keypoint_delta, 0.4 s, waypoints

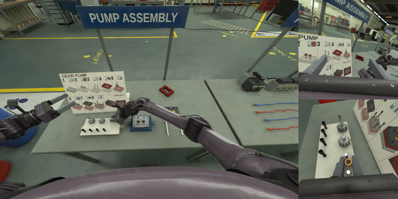R -251 620 324, -75 66 4, 6 0 100, 18. L -405 393 311, 63 7 78, 77 -24 -60, 110. Base. Camera 674, 0 78 62, 100 0 0

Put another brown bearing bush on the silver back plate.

R527456490501500533502500496 L500500500500500500500500500 B500500500
